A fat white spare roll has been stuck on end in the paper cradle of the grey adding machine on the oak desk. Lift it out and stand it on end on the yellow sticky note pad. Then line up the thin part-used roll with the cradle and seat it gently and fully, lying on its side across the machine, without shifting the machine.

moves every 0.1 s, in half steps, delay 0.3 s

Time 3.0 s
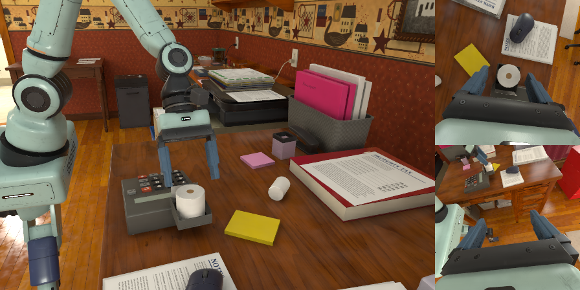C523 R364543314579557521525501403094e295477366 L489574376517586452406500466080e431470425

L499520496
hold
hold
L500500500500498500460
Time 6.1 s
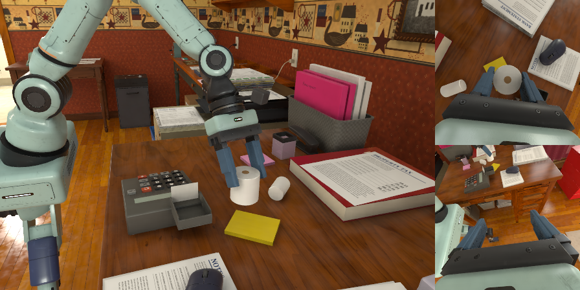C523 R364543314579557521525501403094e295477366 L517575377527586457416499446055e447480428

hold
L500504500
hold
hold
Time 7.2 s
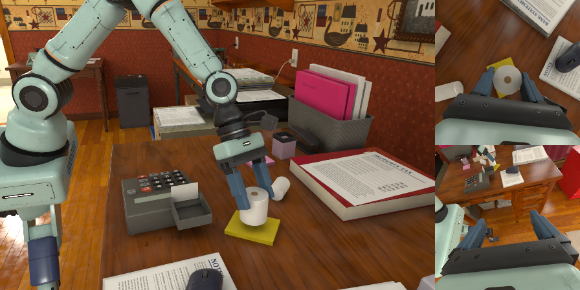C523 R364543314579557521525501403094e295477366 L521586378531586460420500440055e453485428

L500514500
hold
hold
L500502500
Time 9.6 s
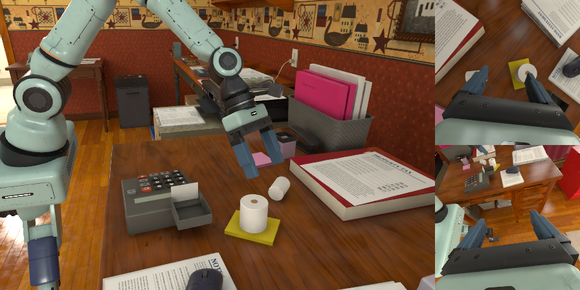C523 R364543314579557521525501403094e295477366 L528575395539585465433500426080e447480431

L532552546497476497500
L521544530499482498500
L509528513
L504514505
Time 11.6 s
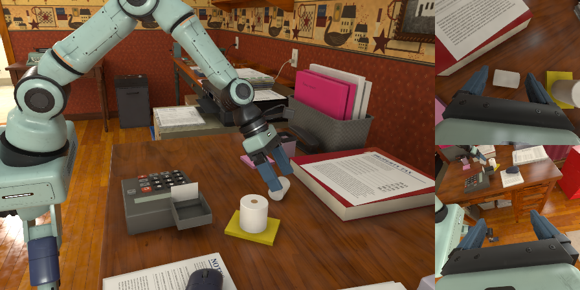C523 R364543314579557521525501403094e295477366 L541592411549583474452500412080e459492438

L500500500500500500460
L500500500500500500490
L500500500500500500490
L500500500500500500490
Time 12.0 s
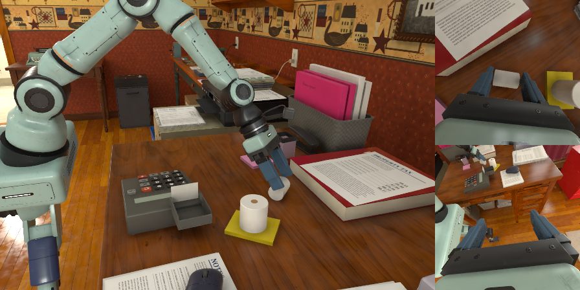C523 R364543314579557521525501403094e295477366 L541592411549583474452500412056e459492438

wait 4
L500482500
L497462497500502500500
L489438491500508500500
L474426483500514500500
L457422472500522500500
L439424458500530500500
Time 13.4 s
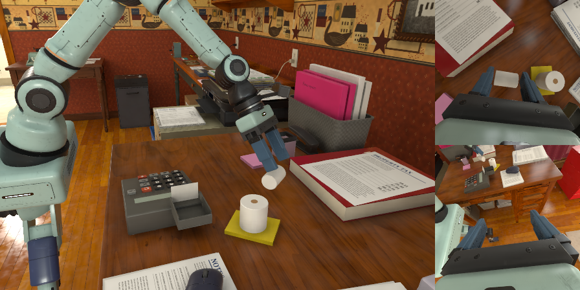C523 R364543314579557521525501403094e295477366 L535577406546583469443501418057e450482435

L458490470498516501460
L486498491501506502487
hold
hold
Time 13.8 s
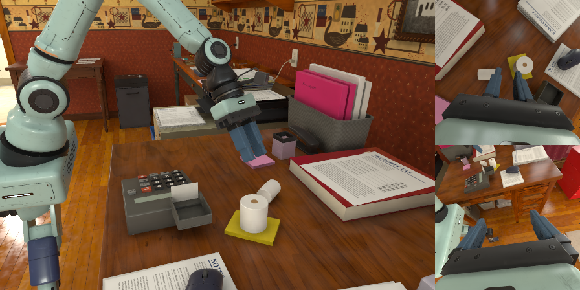C523 R364543314579557521525501403094e295477365 L520569395539583460428500431013e440474431

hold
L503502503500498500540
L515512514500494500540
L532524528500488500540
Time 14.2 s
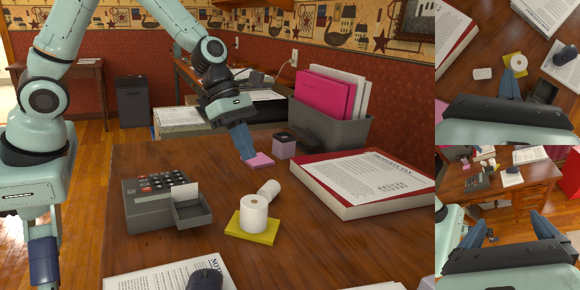C523 R364543314579557521525501403094e295477366 L518569394537584460426500433000e439474430

L550542542501480502540
L560554551501474502540
L559564552501472502500
L552566547500472500500
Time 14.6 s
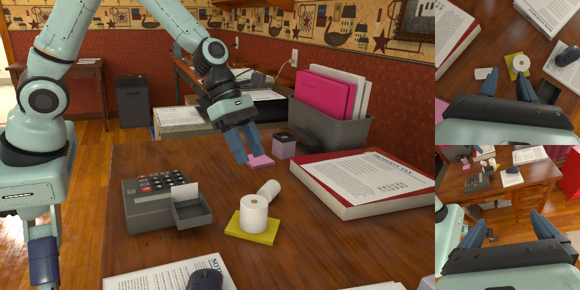C523 R364543314579557521525501403094e295477366 L520571396538584461428500431040e440475431

L537560534500476500500
L524548521500482500500
L512528511
hold
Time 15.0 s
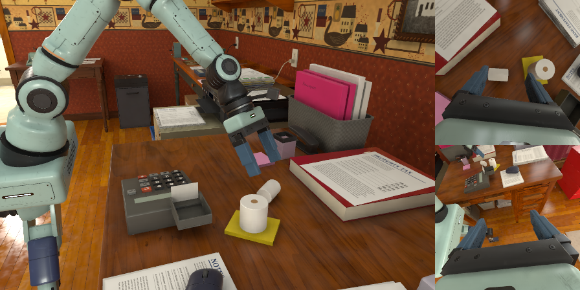C523 R364543314579557521525501403094e295477366 L530581405543584467439500421080e449482435

hold
L500500500
hold
hold
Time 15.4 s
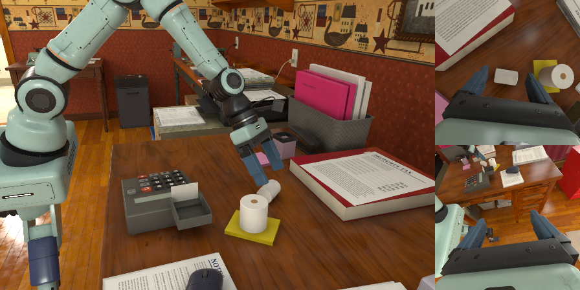C523 R364543314579557521525501403094e295477366 L533587407545584471445500416080e454485436

hold
L502508499
L503516497
L505524496
L503524495
L503522495
L505518496
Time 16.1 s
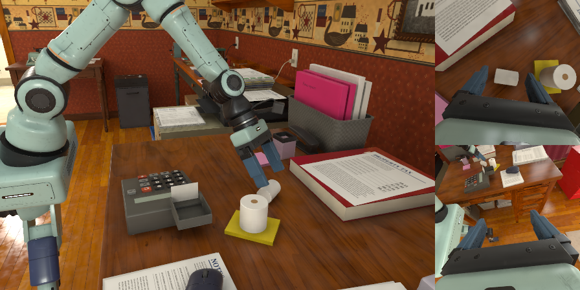C523 R364543314579557521525501403094e295477366 L533588407545584471445500416080e454486436

L503512497
hold
hold
L500500500500500500460
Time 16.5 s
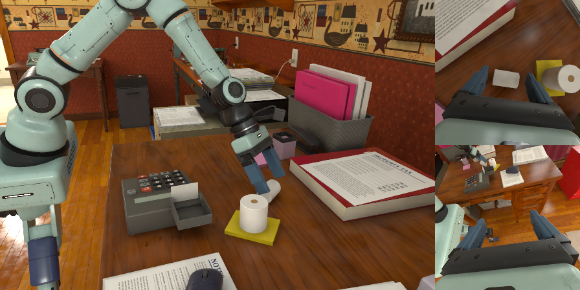C523 R364543314579557521525501403094e295477366 L534592406545584471445500416080e457489437

L500500500500500500460
L500500500500500500460
L500500500500500500490
L500500500500500500490
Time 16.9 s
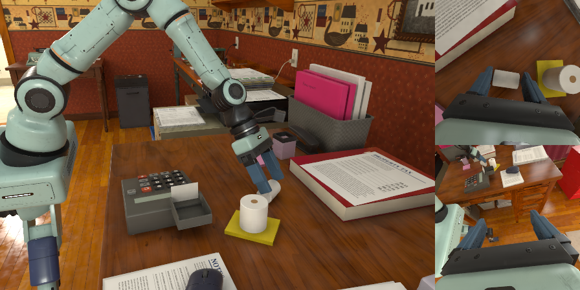C523 R364543314579557521525501403094e295477366 L534592406545584471445500416056e457489437

L500500500500500500490
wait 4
L500480500
L496460498500504500500
L486434491500510500500
L473422481500516500500
L455416467500524500500
L438420453500530500500
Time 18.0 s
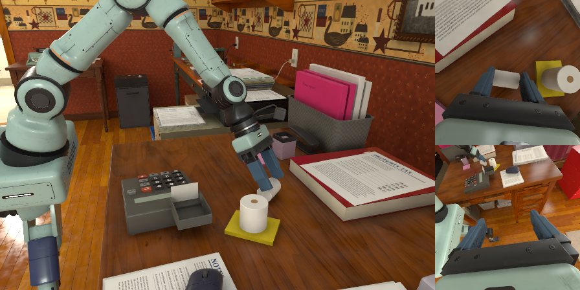C523 R364543314579557521525501403094e295477366 L534590406545584470445500416056e456488436

L418432439500536500500
L405446431501538502500
L396460424501538502500
L393472424501538502500
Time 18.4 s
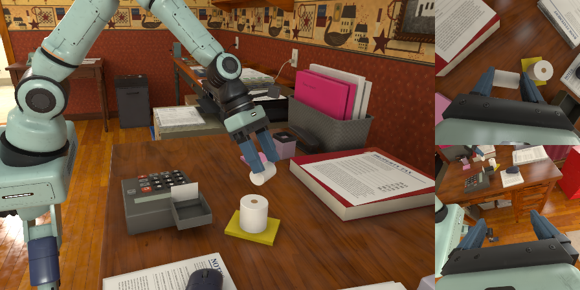C523 R364543314579557521525501403094e295477366 L528576402541584465435500424056e447479433

L390484423498538501500
L393496426498538501500
L402512431498536501500
L416526441500534500500
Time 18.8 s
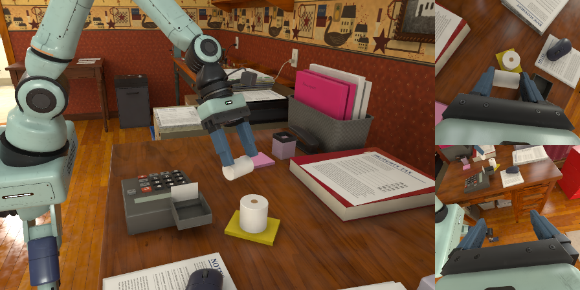C523 R364543314579557521525501403094e295477365 L511568389533585458420501440056e435472427

L439532458500528500500
L459532472500520500500
L478522487
hold
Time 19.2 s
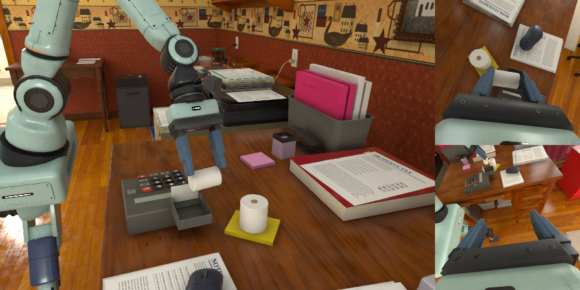C523 R364543314579557521525501403094e295477366 L494569377523584451409500458056e429469425

hold
L500502500
hold
hold
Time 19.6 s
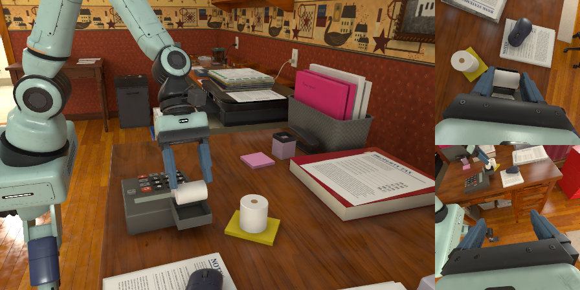C523 R364543314579557521525501403094e295477366 L489573374519584450406500466056e431470425

hold
L500506500
L500512500
L500520500
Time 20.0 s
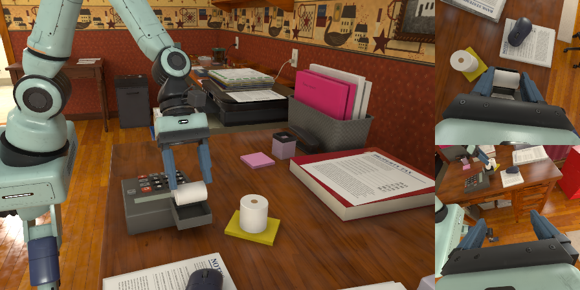C523 R364543314579557521525501403094e295477366 L489574374518584450406500466056e431470425

L500526500500502500500
L500528500
L500530500
L501524502
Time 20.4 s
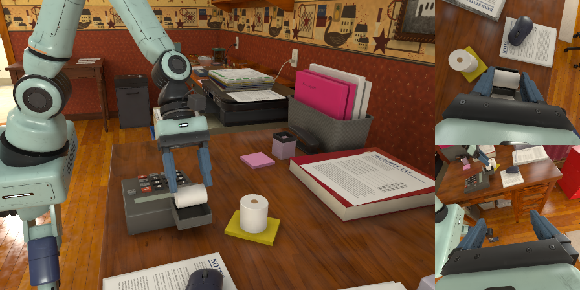C523 R364543314579557521525501403094e295477366 L489576374519584450406500466056e433471425

L500522500
L500514500
L500510500
L500504500
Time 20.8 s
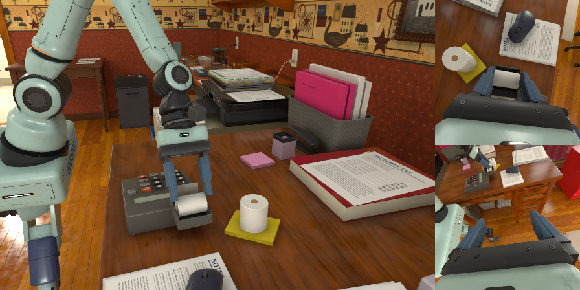C523 R364543314579557521525501403094e295477366 L489581374518584449406500467056e437473426

L500502500
hold
hold
L500500500500500500514
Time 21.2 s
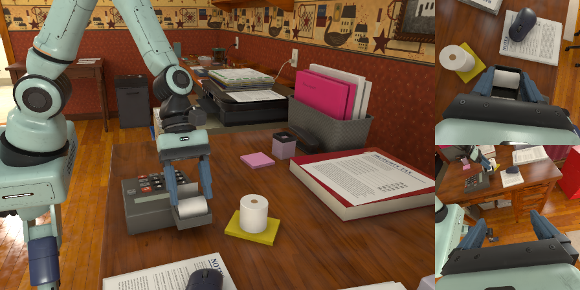C523 R364543314579557521525501403094e295477366 L489582374518584449406500467056e439474427

hold
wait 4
L498490504
L495472512
L493448522500500500524
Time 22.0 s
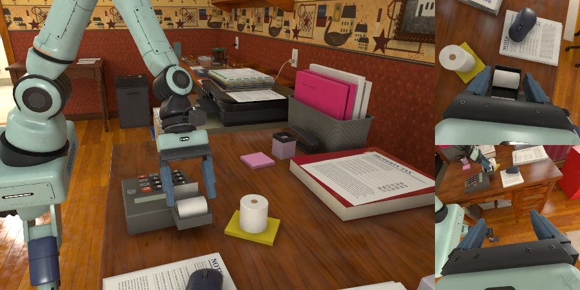C523 R364543314579557521525501403094e295477366 L489582374518584449406500467070e439474427

L489428530e424464477
L488416535
L486412539
L486418536
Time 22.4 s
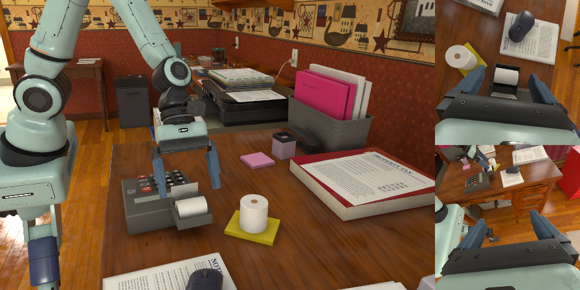C523 R364543314579557521525501403094e295477366 L488577376518584449406500467094e435471426

L489428530
L493448522
L496470511
L498488504
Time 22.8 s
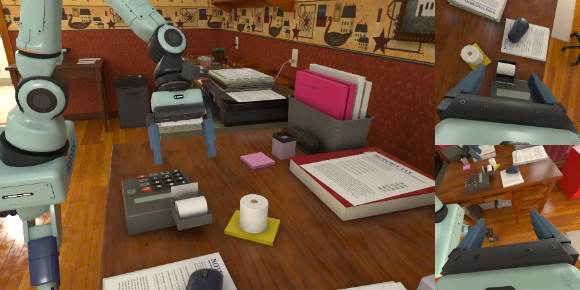C523 R364543314579557521525501403094e295476365 L486563382518584449406500467094e419466420

hold
hold
hold
hold
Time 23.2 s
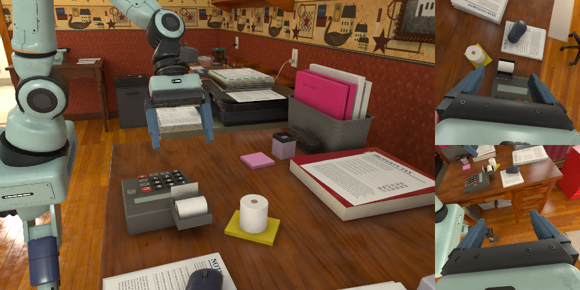C523 R364543314579557521525501403094e295476365 L485557384518584449406500467094e413465418

hold
hold
hold
hold
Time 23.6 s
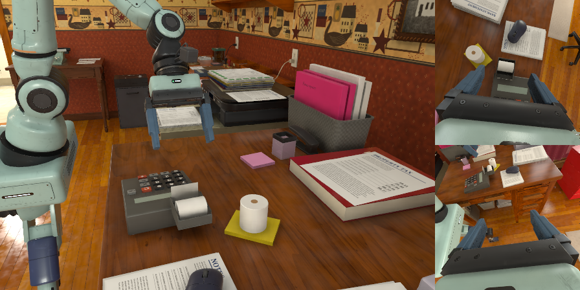C523 R364543314579557521525501403094e295476365 L485557384518584449406500467094e413465418

hold
hold
hold
hold
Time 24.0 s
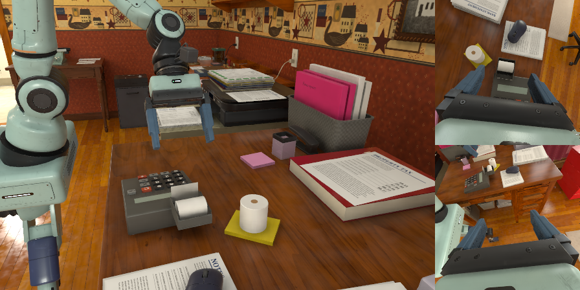C523 R364543314579557521525501403094e295476365 L485557384518584449406500467094e413465418

done
